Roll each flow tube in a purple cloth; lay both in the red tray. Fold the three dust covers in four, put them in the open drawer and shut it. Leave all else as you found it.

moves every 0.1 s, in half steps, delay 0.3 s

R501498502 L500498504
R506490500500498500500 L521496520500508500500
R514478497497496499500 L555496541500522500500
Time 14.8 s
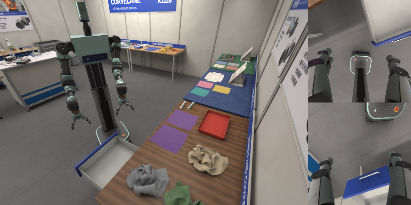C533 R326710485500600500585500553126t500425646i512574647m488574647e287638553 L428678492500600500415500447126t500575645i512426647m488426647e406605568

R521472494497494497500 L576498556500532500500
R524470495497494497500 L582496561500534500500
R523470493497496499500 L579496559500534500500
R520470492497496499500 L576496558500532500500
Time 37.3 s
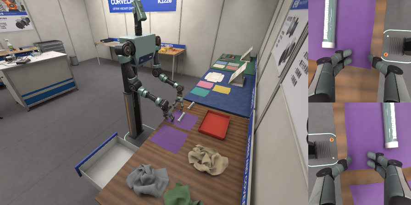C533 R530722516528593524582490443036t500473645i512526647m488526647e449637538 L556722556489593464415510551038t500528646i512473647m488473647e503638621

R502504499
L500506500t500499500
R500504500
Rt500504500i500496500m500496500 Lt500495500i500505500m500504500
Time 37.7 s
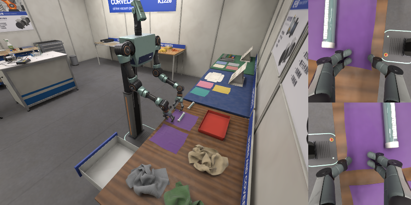C533 R530722516528593524582490443036t500473645i512526647m488526647e450637537 L557722556489593464414510551038t500528646i512473647m488473647e504638620

R502504499499500498500i500495500m500495500 L501506497m500505500
R503506497499502496500t500505500i500495500m500495500 L505506496497500497500i500505500m500505500
R505506496t500504500i500495500m500495500 L507506495496498495500t500495500i500505500m500505500
R505506496497502497500t500504500i500495500m500495500 L506506498498498494500t500495500i500505500m500505500
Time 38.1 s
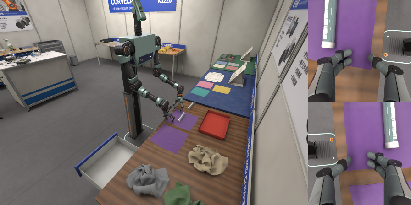C533 R530722516527593524582491443035t500473645i512524647m488524647e450637537 L557722556489593465414509551035t500528645i512475647m488475647e504638620

R507506495496502495500t500504500i500495500m500495500 L505506496498498494500i500505500m500505500
R505506496t500504500i500495500m500495500 L507506495t500495500i500505500m500505500
R505506496498500494500t500504500i500495500m500495500 L507506495498500494500t500495500i500505500m500505500
R507506495t500504500i500495500m500495500 L507506495498500494500i500505500m500505500
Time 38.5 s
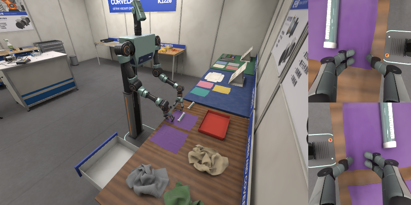C533 R531722515529593523581489442026t500476645i512518647m488518647e450637537 L557722555491593463414511550025t500524645i512481647m488481647e504638620

R505506496497502497500t500504501i500495500m500495500 L506506498497498497500t500496500i500505500m500505500
R505506496497502497500i500495500m500495500 L506506498497498497500t500496501i500506500m500505500
R504506499497502497500t500504501i500495500m500495500 L506506498498498494500i500506500m500505500
R506506498496502495500t500505500i500495500m500495500 L505506496t500496501i500506500m500505500
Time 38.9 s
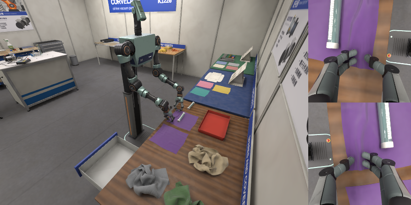C533 R533722514532592522580486442016t500479645i512513647m488513647e450637537 L558722555493592462414514549015t500519645i512487647m488487647e504638620

R507506495t500505500i500495500m500495500 L507506495499500496500t500496500i500505500m500505500
R505506496499500496500t500505500i500494500m500495500 L505506496499500496500t500495500i500505500m500505500
R502506499t500505500i500494499m500496500 Lt500495500i500506499m500504500
R498506501t500505500i500495500m500497501 L498506501t500496500m500503501
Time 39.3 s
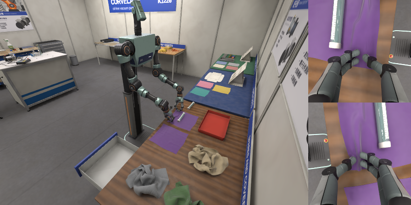C533 R533722514534592520579483441006t500484645i512507647m488507647e450637537 L560722554496592461414517548004t500514645i512493647m488493646e503638620

Rt500505500 Lt500495500m500502501
Rt500505500 Lt500495500m500502501
Rt500502499i500498499m500501500 Lt500495500i500501500
Rt500512494i500491495m500493497 Lt500494500
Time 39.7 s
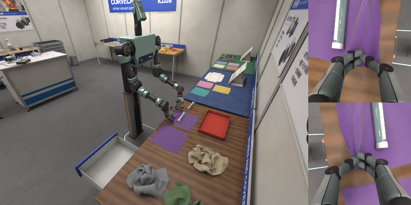C533 R535722513536591519579482441000t500489646i512502647m488501646e450637537 L561722553497592460414518548000t500509646i512499647m488499645e503638620

Rt500521489i500483491m500485493 Lt500498499i500498500m500498501
Rt500527484i500479487m500480489
Ri500479488
Lt500494497i500503498m500501499
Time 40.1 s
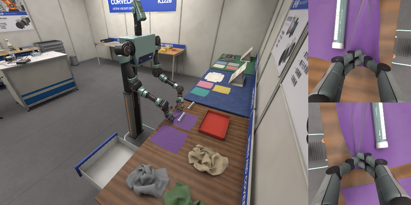C533 R535722513536591519579482441000t500490646i512501647m488501646e450637537 L561722553498592460414519548000t500507647i512497647m488499646e503638620

Rm500481490 Lt500486493i500509495m500507496
Lt500483491i500512494m500510495
Lt500481489i500514493m500513494
Lt500481489i500514492m500514493
Lt500483490i500513493m500513494
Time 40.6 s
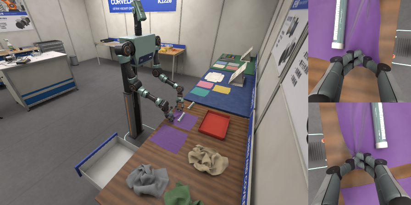C533 R535722513536591519579481441000t500491645i512500646m488500645e450637537 L561722553498592460414519548000t500504645i512497646m488498645e503638620

Lt500486492i500511494m500511495
Lt500491495i500507497m500507497
Lt500495497i500504498m500504499
R495504504 L495500504t500500498i500498499m500498500
R495502504 L495496504t500514501i500485501m500485502
R495498504 L497492503t500522501i500479501m500480501
R495496504 L499488503t500525501i500476501m500476501
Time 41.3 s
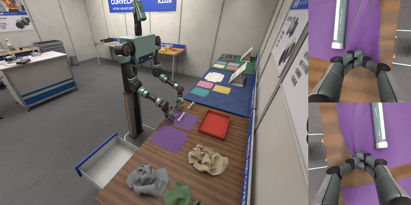C533 R535722513536591519579481441000t500491645i512500646m488500645e450637537 L561722553498592460414519548000t500504644i512498646m488498645e503638620

R497492503 L497490503
R498490501t500522488i500483491m500485492 L495496504503500501500t500508500
R500492500t500516492i500488494m500489495 L494498502503500503500
R500492500t500512494i500491495m500492496 L496498501503502503500
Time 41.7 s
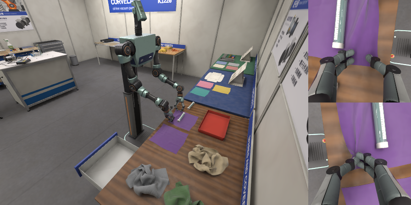C533 R534722513535592519579482441000t500491645i512500646m488500646e449638538 L560721554497592460414518548032t500526645i512477647m488477646e502638621

L494498502505502502500
L494498502505500502500
L494498502503500503500t500499500
L495498504503502503500
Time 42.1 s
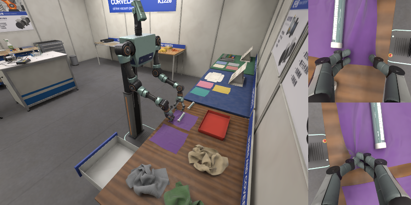C533 R535720513535591520579482441000t500491645i512500646m488500646e449637538 L560721554495593463414515549043t500531645i512471646m488471646e502638620

L497498503503502503500
hold
hold
L497502499
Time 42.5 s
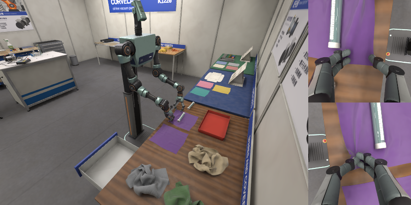C533 R535720513535591520579482441000t500491645i512500646m488500646e449637538 L559721555493594466414512550042t500530645i512471646m488471646e503638619

L497504499
L499504498
L500506500502502499500
L500506500503502501500
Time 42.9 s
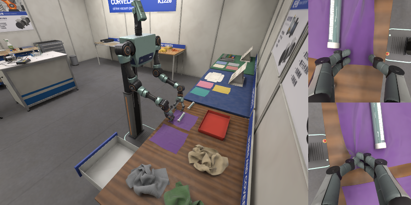C533 R535720513535591520579482441000t500491645i512500646m488500646e449637538 L559721555492594466414511550042t500530645i512471646m488471646e503637619

L498504501
L498504501
Lt500501501
hold
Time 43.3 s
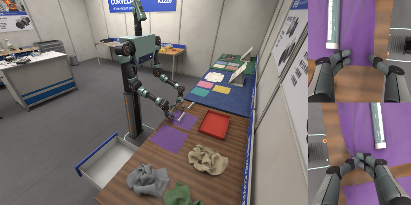C533 R535720513535591520579482441000t500491645i512500646m488500646e449637538 L559722554491594467415510551042t500530645i512471646m488471646e505637618

hold
L500504500499500496500t500496500i500505500m500505500
L501504497496498495500
L503506497496498495500t500495500
L506506498498498494500t500495500i500505500m500505500
L506506498497498493500m500505500
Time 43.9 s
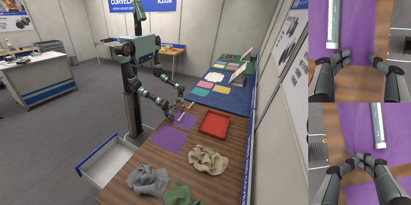C533 R535720513535591520579482441000t500491645i512500646m488500646e449637538 L559722554491594467415510551042t500530645i512471646m488471646e505637618

L506506498495498493500t500496500i500504500
L506506498495498493500t500496500i500504500m500505500
L506506498t500496500i500504500m500505500
L506506498497498493500t500496500i500504500
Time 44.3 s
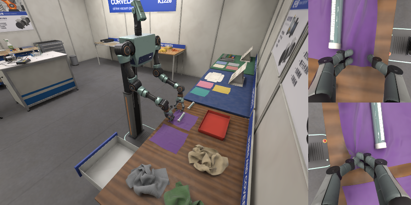C533 R534720513535591520579482441000t500491645i512500646m488500646e449637538 L560722554494594466414513550032t500527645i512478646m488478646e504637618

L506506498495498493500t500496500i500504500m500505500
L504506499495498493500t500496500i500504500m500505500
L504506499t500497501i500504500m500505500
L504506499498498494500t500497501i500505500m500505500
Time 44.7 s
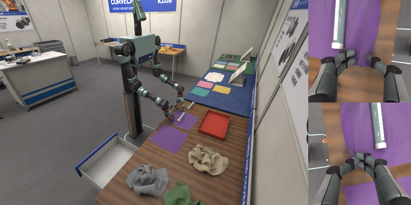C533 R534720513535591520579482441000t500491645i512500646m488500646e449637538 L561722553498593463414517548024t500523645i512482646m488483646e504637618

L506506498497498493500t500497501i500505500m500505500
L506506498495498493500t500497501i500505500m500505500
L506506498t500497501i500505500m500505500
L502504499499500496500t500497501i500505500m500505500
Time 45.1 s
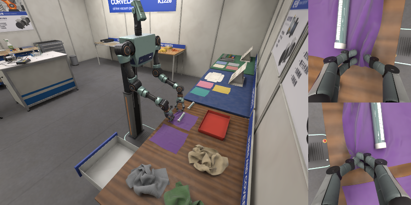C533 R534720513535591520579482441000t500491645i512500646m488500646e449637538 L562722552501592462414520547014t500519645i512487646m488488647e503637619

Lt500497501i500505500m500505500
Lt500497501i500505500m500505500
Lt500496501i500505500m500505500
Lt500496500i500505500
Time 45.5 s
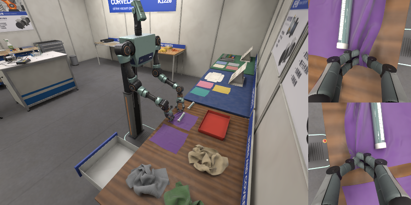C533 R535720513535591520579482441000t500491645i512500646m488500646e449637538 L563722552504591460414524545003t500514645i512492647m488494647e502638619

Lt500495500
Lt500498499i500501499m500502499
Lt500488495i500509496m500510496
R500498500 Lt500479489i500517491m500518491
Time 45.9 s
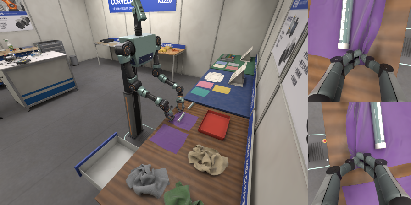C533 R535720513535591520579482441000t500491645i512500646m488500646e449637538 L563722551505591460414524545000t500511646i512497647m488497647e502638619

R504492499 L498500501t500473484i500522488m500523487
R505486496 L500494500
R507484495 L502488499
R505484496 L504484499t500476486i500518490m500520489
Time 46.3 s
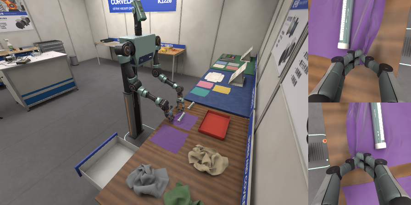C533 R535720513535591520579482441000t500491645i512500646m488500646e449637538 L563722551505591460414525545000t500509646i512499647m488498647e502638619

R505482496 L503484501t500481490i500514493m500516492
R507484495 L503484501t500487494i500510495m500512495
R509486495 L504484499
R508488493 L506486498
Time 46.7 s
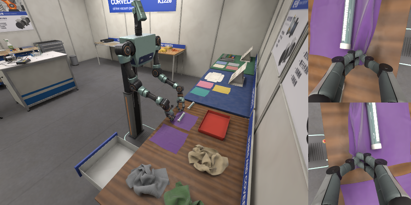C533 R536717512535591520579482441000t500491645i512500646m488500646e450637538 L564720551505591460414524545000t500509646i512499647m488498647e502638619

R508490493499500503500 L506488498501500504500
R508490493 L507488497502502506500
R510488494 L509488495502502506500
R509488495 L507490495502502506500
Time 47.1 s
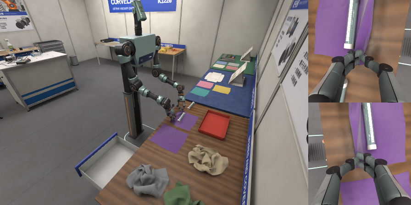C533 R538714511535591520579482441000t500491645i512500646m488500646e451637537 L565717551504591460414524546000t500509646i512499647m488498647e502638619

R509488495499500503500 L507490497502502506500
R510488492 L507488497501502504500
R512492493 L507490495501502504500
R510496492 L509492495
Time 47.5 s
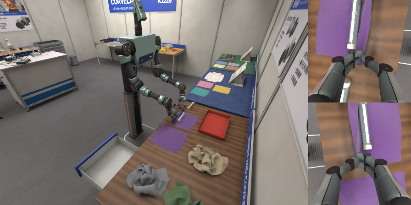C533 R540712509534592519579483441000t500491645i512500646m488500646e454636536 L567715549500592461414520547000t500509646i512499647m488498647e506637617

R512496491 L507494495501500502500
R512496491 L507494495
R512496491 L507494495
R510496494 L507494497
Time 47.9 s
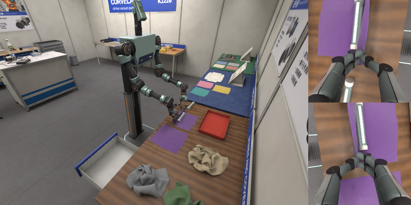C533 R543711507533592519579484441000t500491645i512500646m488500646e457635534 L569713548497593462414517548000t500509646i512499647m488498647e509636616

R505498496
hold
L498498501
hold
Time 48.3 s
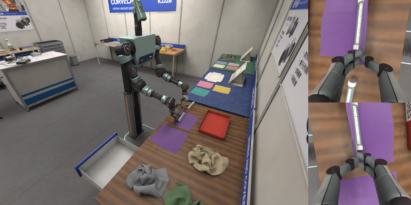C533 R546711505533592519579484441000t500491645i512500646m488500646e459634531 L571713547496593462414516548000t500509646i512499647m488498647e511635615

hold
R506500498 L505500496
R510502494 L510500494
R512502491 L512500493
R510502492 L512500493
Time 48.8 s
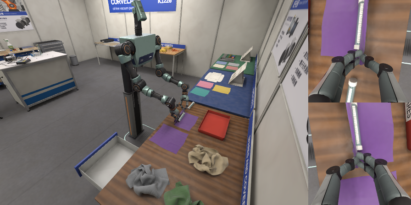C533 R546711505533592519579484441000t500491645i512500646m488500646e460634531 L571712547496593462414516548000t500509646i512499647m488498647e512635614

R510502494 L512498493
R510504494 L510500494
R510504492500498500500 L512502493
R510506492501498502500 L510504494501502502500
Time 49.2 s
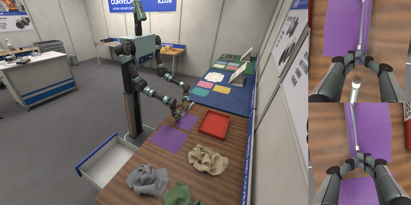C533 R549711503533592519579484441000t500491645i512500646m488500646e463633529 L574713545496593462414516548000t500509646i512499647m488498647e515634613

R512506493 L510502494
R512506493501500502500 L512504493501500502500
R510506494501498504500 L512504491501500504500
R510504494 L510502494
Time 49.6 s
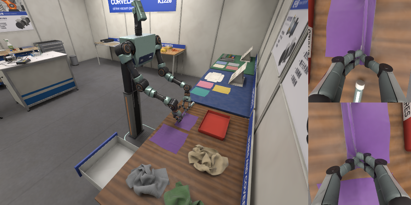C533 R552713502532593519580484442000t500491645i512500646m488500646e467631525 L577714543496593463414516549000t500509646i512499647m488498647e519632610

R505500496 L505500496
hold
hold
hold
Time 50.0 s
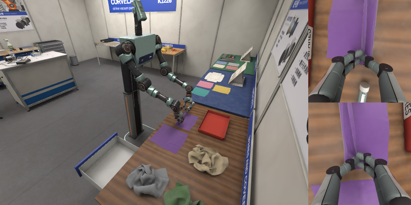C533 R555715500530593520581486442000t500491645i512500646m488500646e472627521 L580715542494593464414513549000t500509646i512499647m488498647e525629608

L498498501502502499500
hold
L498496501500500500500
Re501506497 L499496503e499508503
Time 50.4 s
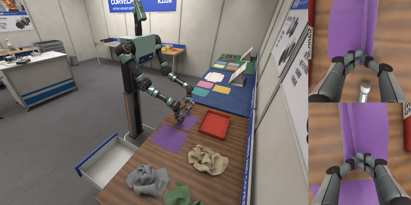C533 R555715500530593520581486442000t500491645i512500646m488500646e472627521 L580715541494593463414513549000t500509646i512499647m488498647e525629607

R498496501e498516501 Le497518503
Re495528504 Le493528503
Re494534507 Le491534504
Re492540507 Le491538504
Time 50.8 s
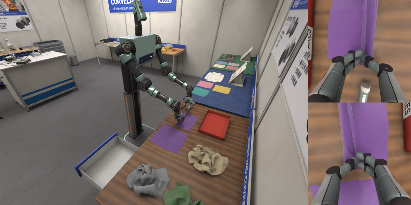C533 R555715499530593520581486442000t500491645i512500646m488500646e472627521 L580715541493593464414513550000t500509646i512499647m488498647e525629607

Re494542507 Le491540504
R498496501e494542507 Le493542503
Re496542506 Le492542501
Re498542505 Le494542500
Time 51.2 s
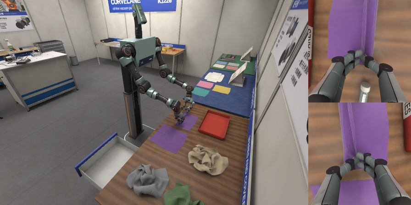C533 R555715500530593520581486442000t500491645i512500646m488500646e470635523 L580715541494593464414513550000t500509646i512499647m488498647e523637608

Re499538503 Le496538500
Re501534502 Le497534499
Re502528499 L498498501e499528498
R498500501e502520499 Le501522497
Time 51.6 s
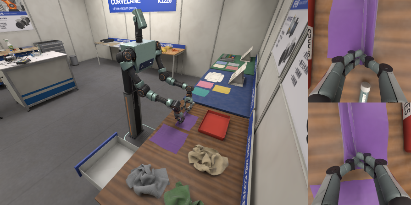C533 R555715500531593520581486442000t500491645i512500646m488500646e468645525 L580715541494593464414513550000t500509646i512499647m488498647e520646609

Re503514497 L498500501
hold
hold
hold
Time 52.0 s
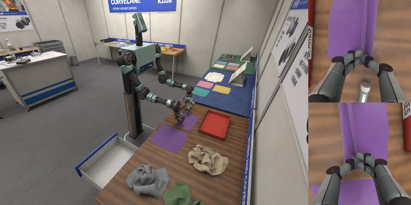C533 R555715500530593520581486442000t500491645i512500646m488500646e468652526 L580715541493593464414513550000t500509646i512499647m488498647e519653609

R502502499 L502500499
R505504496 L506502498499500498500
R505506496499502498500 L509504496497498497500
R505506496499502496500 L509504495
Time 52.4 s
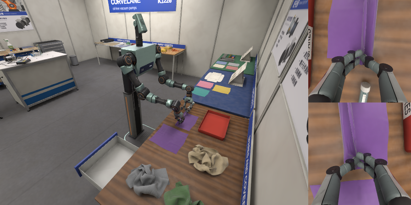C533 R555715500530593520581486442000t500491645i512500646m488500646e468653527 L580715541493593464414513550000t500509646i512499647m488498647e519654609

R505504496 L507504497499500498500
R504504494499500498500 L507504497499500496500
R505506496499502496500 L506504498499498496500
R503506497 L506506498499498496500
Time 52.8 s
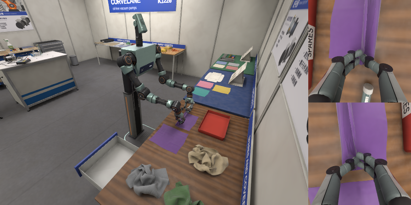C533 R556716499532593520580485442000t500491645i512500646m488500646e468652526 L582716540495593463414515549000t500509646i512499647m488498647e520653609

R502506499499500496500 L505506496
R503504497 L503504497499500496500
R503506497497502499500 L504504499497498497500
R503504497497502497500 L504506499
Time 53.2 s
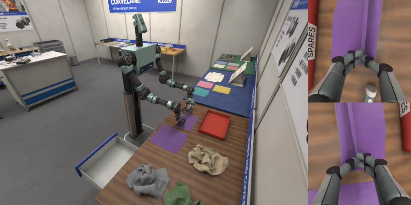C533 R558718498534592519579483441000t500491645i512500646m488500646e469652525 L583718539497592462414517548000t500509646i512499647m488498647e521653608

R501502502
hold
R498498501
hold
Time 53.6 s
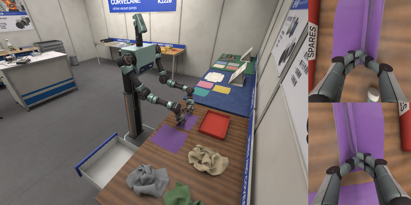C533 R559719497535592517578481441000t500491645i512500646m488500646e469652525 L585719538499592461414519547000t500509646i512499647m488498647e522653608

hold
hold
R498500501 L498500501499500498500
R498502501499502498500 L501502502499500496500
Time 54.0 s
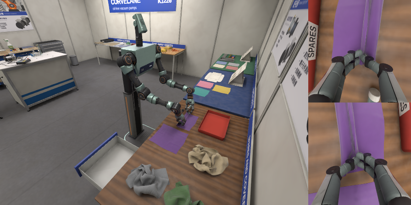C533 R559720497536592517578480441000t500491645i512500646m488500646e469652525 L585719538499592460414519547000t500509646i512499647m488498647e522653608

R498502501 L501504502
R496504501499500496500 L499504503499498496500
R496504500 L499502503
R496504500497502499500 L499502503
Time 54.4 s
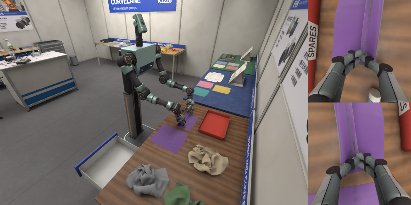C533 R559720497537592517578480440000t500491645i512500646m488500646e469652525 L585720538500592460414521547000t500509646i512499647m488498647e521653608

L499502503499500498500
R497500503t500513494 Lt500485493m500513494
R494498502 L495500504t500486493m500511494
R494498502t500515492i500489494m500490495 L495498504t500484492i500512494m500514493
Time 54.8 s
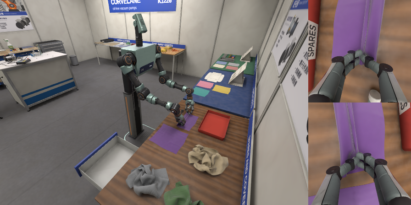C533 R559721497538591515577478440000t500491645i512500646m488500646e468652525 L585721538502591459414522546000t500509646i512499647m488498647e521653609

R494498502t500513494i500491495m500492496 L495498504t500485493i500511495m500513494
Rt500514493i500490495m500491496 L497498503t500483491i500513493m500515492
Rt500517492i500488494m500489495 Lt500480489i500515492m500516491
Rt500519490i500486492m500487493 L499498503t500478488i500516491m500518490
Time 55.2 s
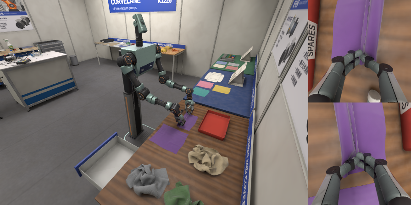C533 R558722497538591515577478440000t500491645i512500646m488500646e467653526 L585721539502591459414523546000t500509646i512499647m488498647e520654609

Rt500521488i500484491m500485492 Lt500475486i500518490m500520489
Rt500524487i500482490m500484491 Lt500473484i500520488m500522487
Rt500524486i500482489m500483490 Lt500474484
R499498498t500518490i500489493m500490494 L501498502t500481489i500512492m500514491
R501498497t500504497i500503498m500504499 L503498501t500495496i500498497m500499497
R500496496t500495500i500513500m500514501 L504498500t500505500i500488500m500489500
R500496496t500492500i500515500m500515501 L506496498t500508501i500487501m500488500
R501498497t500491501i500513501m500513501 L504496499t500509501i500487501m500489500
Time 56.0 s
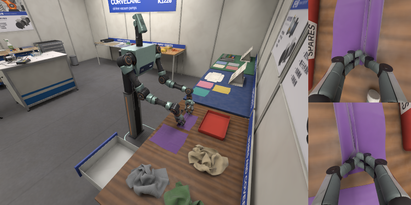C533 R558722497538591515577478440000t500491645i512500646m488500645e467653526 L585721539502591459414523546000t500509645i512499646m488498647e520654609

R502496499t500496501i500506501m500506501 L502496499t500504500i500494500m500495500
R502490499m500501500 L502490499t500501500i500499500
R499486498t500501500i500499500m500499500 L501484502
R497484499i500499500 L501482504t500496499i500503499m500502499
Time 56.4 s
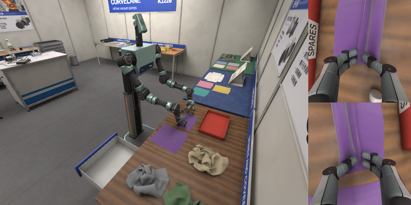C533 R559721496538591515577478440014t500484645i512515646m488515646e468652525 L586721539502591459414523546013t500516645i512485646m488486646e521653609

R496482500 L500484504t500493497i500505498m500505498
R496478501 L496480501t500500501i500500501m500500501
R494476507 L492476501t500503501m500499501
R493474509 L491472499i500498501
